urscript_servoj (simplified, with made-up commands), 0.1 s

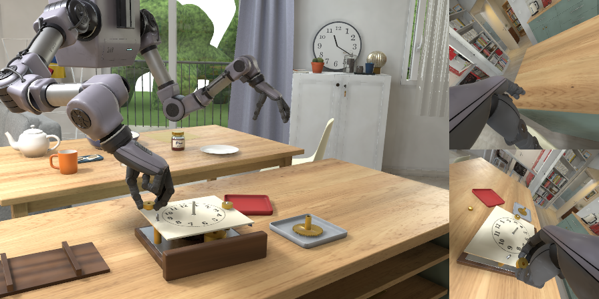R joints 13 57 77 80 -69 -44, 483 -589 978, -1 -1 -100, 87 49 -1, 17, tips 14 31 124, 22 63 125, 5 63 125, -12 43 56, -28 40 51. L joints 20 2 109 2 -93 1, 550 280 1026, 0 0 -100, -100 0 0, 96, tips 15 12 123, 26 -105 124, 5 -106 125, -16 -106 122, -40 -102 103. Torso joints 537. Base. Camera 889 -1375 1301, -29 93 -23, 95 30 2
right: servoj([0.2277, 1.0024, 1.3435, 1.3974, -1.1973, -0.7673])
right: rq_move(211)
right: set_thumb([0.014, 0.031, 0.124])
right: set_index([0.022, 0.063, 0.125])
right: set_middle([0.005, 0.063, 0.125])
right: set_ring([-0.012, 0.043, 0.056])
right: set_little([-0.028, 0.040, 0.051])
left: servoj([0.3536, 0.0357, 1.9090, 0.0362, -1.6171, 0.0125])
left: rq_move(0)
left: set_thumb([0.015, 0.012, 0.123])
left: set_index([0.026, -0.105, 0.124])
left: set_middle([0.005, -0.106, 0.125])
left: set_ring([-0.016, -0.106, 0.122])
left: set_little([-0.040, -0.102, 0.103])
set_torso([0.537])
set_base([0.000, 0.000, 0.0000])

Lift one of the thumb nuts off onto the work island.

right: servoj([0.0703, 1.0481, 1.4573, 1.2450, -0.9704, -0.3331])
right: rq_move(250)
right: set_thumb([0.016, 0.052, 0.117])
right: set_index([0.021, 0.051, 0.122])
right: set_middle([0.005, 0.053, 0.121])
right: set_ring([-0.012, 0.042, 0.056])
left: servoj([0.3547, 0.0358, 1.9079, 0.0349, -1.6165, 0.0117])
set_base([0.000, 0.000, -0.0002])
